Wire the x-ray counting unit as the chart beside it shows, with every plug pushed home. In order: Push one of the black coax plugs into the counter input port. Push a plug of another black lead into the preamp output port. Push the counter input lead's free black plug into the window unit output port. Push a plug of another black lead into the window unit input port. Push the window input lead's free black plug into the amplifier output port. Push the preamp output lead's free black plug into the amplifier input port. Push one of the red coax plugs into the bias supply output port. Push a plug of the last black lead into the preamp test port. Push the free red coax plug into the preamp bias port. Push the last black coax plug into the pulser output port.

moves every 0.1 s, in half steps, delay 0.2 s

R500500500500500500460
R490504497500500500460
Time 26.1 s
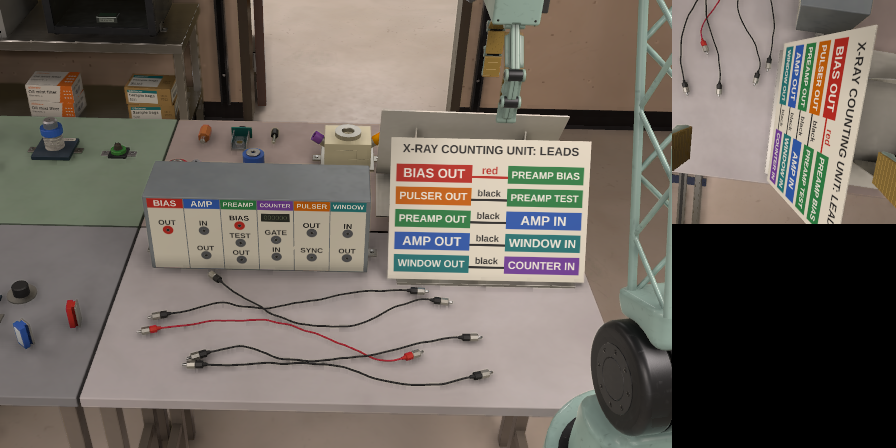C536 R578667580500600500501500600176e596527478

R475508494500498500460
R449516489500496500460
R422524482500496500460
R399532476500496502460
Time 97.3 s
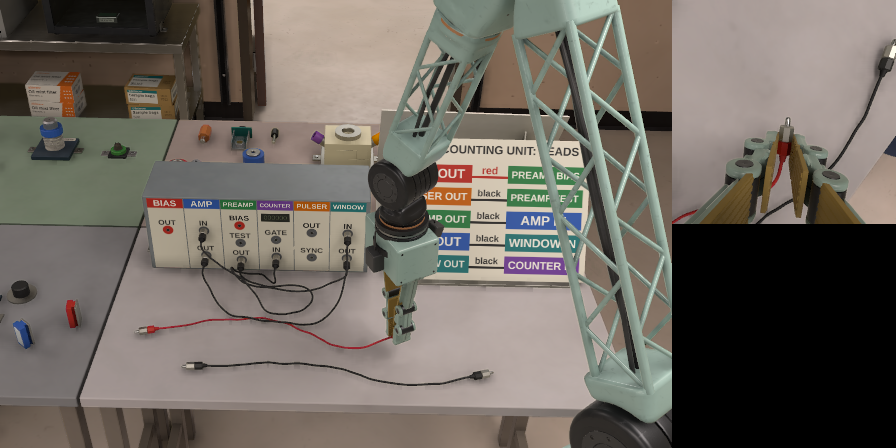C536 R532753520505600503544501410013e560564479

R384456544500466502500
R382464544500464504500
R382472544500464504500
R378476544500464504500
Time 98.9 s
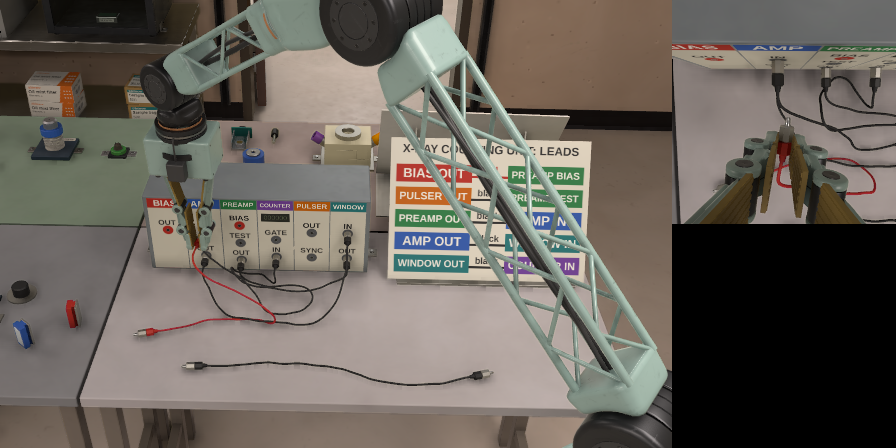C536 R431734561502600504600498491013e512597493

R438542546505490506500
R467538535
R486528523
R497514512
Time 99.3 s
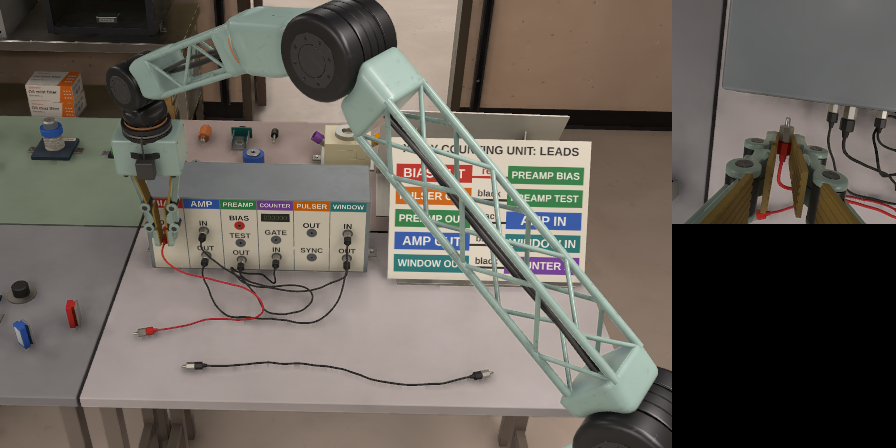C536 R417741570501600504600499499013e503611500

hold
R502502500500500500500
hold
hold
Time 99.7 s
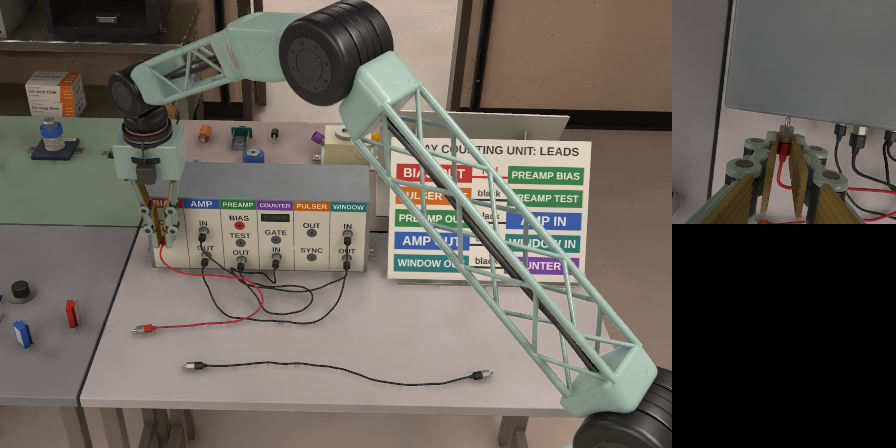C536 R417743571500600505600500499013e503611500

hold
R499502506
R499504512
R500504516
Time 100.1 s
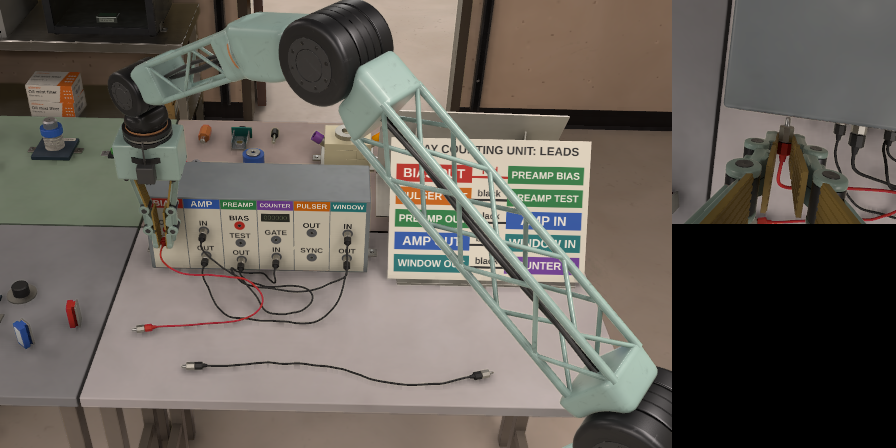C536 R417743572500600505600500499013e503612501

R500500516
R500498520
R501498526
R499500532
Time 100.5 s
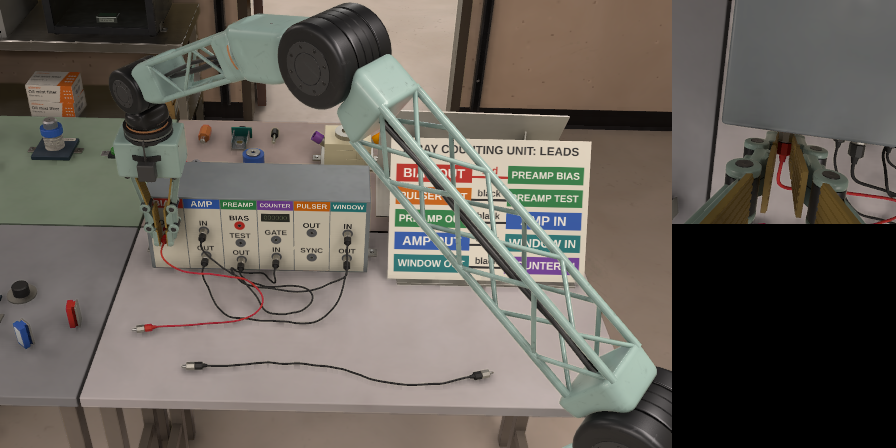C536 R417743574500600504600500499013e502613502

R497502534
R497502534
R499502526
R497502510
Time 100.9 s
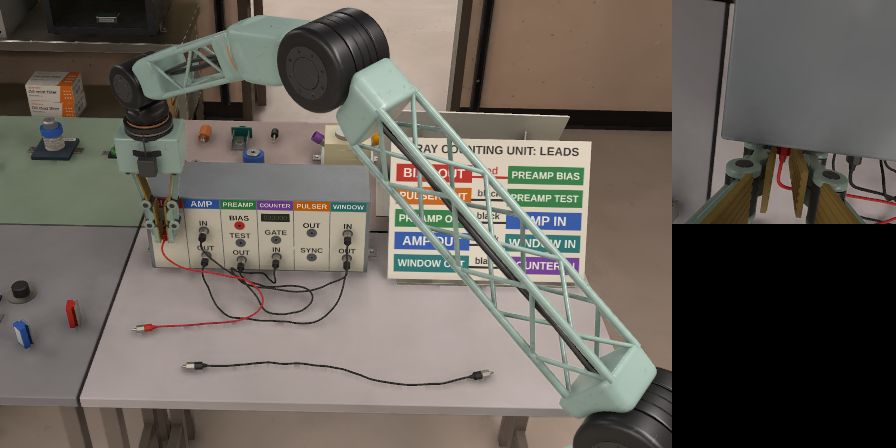C536 R417743576501600502600499499013e502617505

R497502494
R499502492
hold
hold
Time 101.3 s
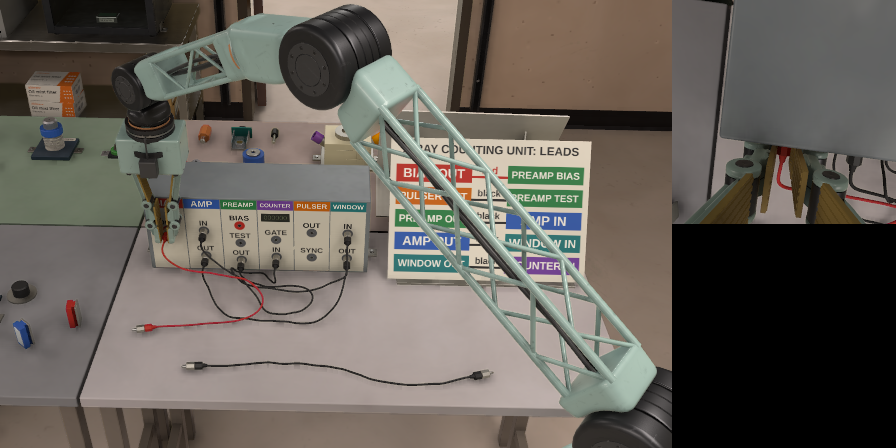C536 R417743576499600505600501499013e502615504

R500500500500500500500 B500501500
hold
R500500500
hold
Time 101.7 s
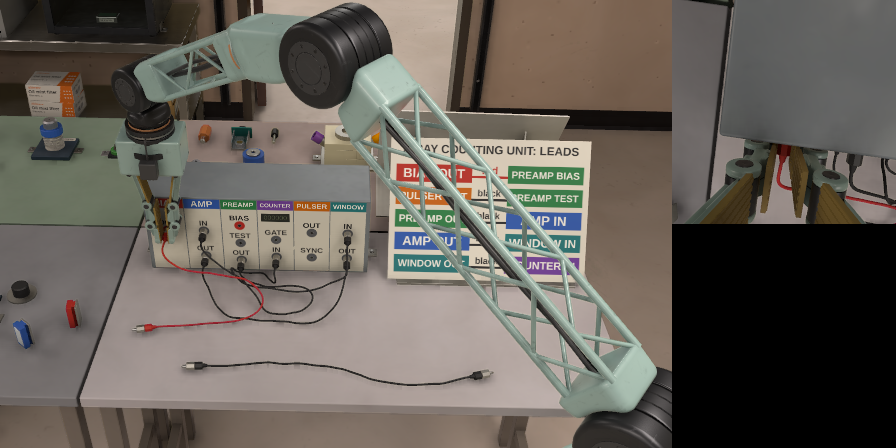C536 R417743576499600506600501500013e503613503

R500500500500500500515
hold
hold
R500500500
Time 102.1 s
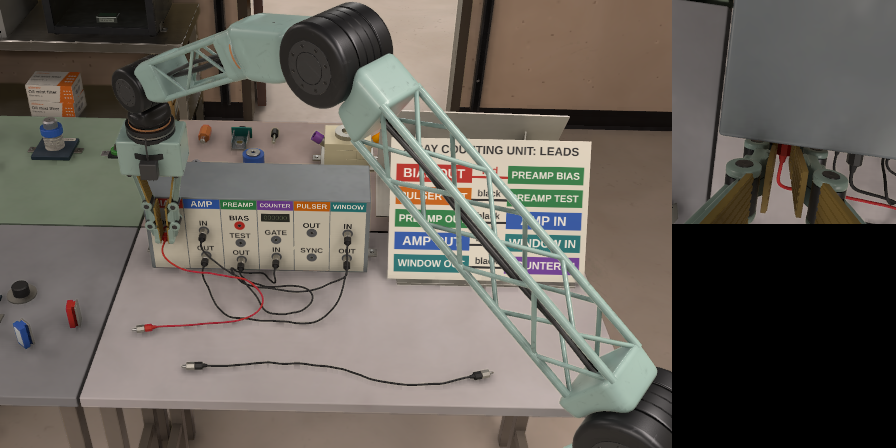C536 R417743576499600506600501500015e503613503

hold
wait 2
R502488496500500498500
R503474488
R509466467
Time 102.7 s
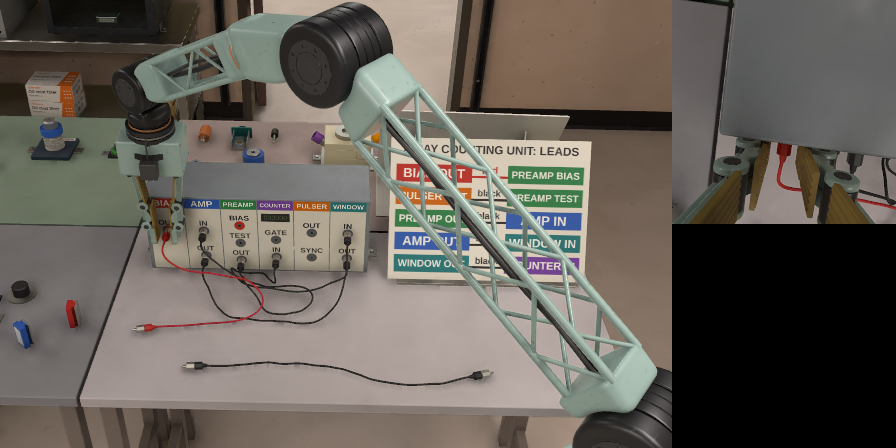C536 R417743576499600506600501500029e503613502

R518470444
R527482427498490500500
R532496418498478498500
R534510416500460498500
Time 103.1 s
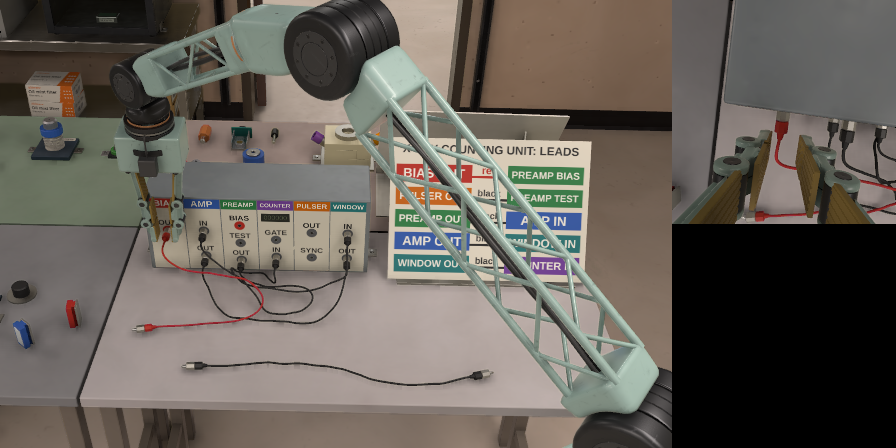C536 R419738569499600506600501500029e505607498

R534518416500442498500
R534520418498430498500
R532524418498426498500
R532524418498424498500
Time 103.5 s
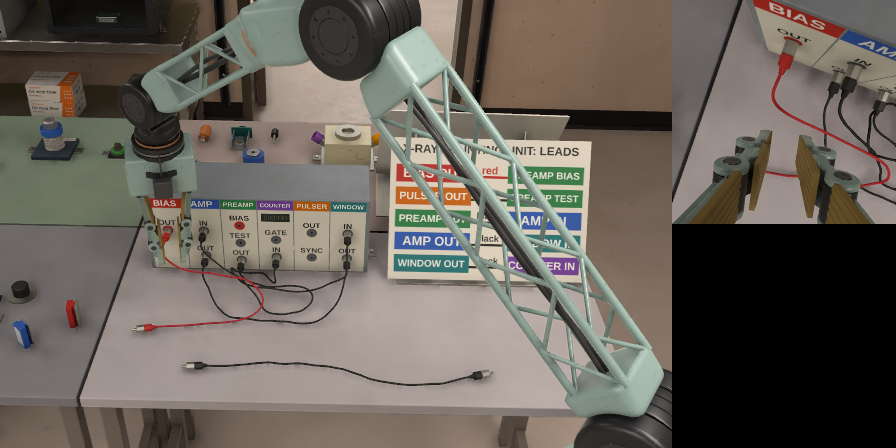C536 R426739552498600507596500527029e511595487

R532526420498422498500
R530530421498422496500
R530532421498422496500
R532532422496424498500
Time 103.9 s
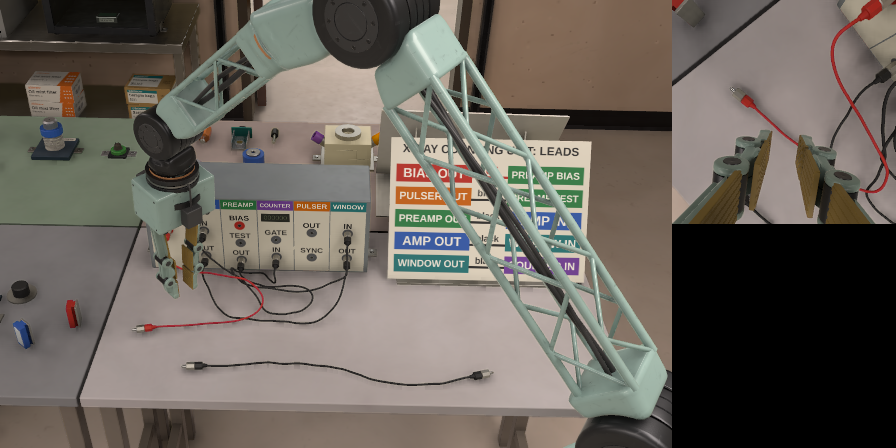C536 R433745533495600505561499579029e515586478

R533536424496428498500
R529542433498440498500
R522544441498454498500
R514540462496472498500
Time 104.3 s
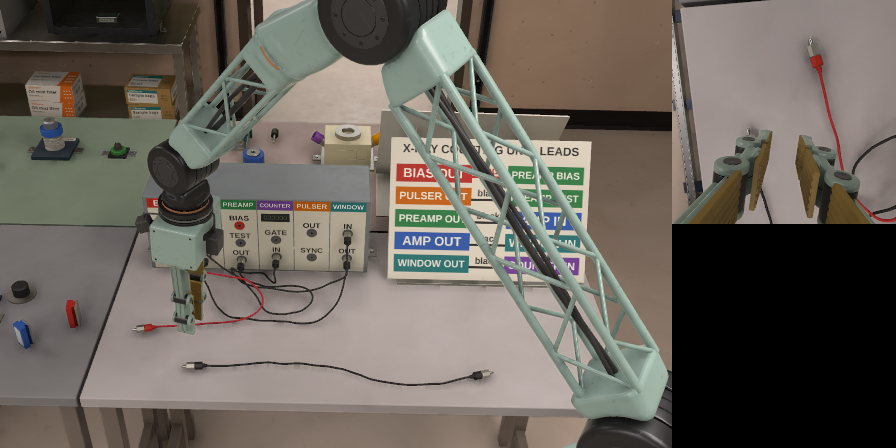C536 R439751518494600502517499598028e516584473

R506530481496486498500
R504516496
R502506498
hold
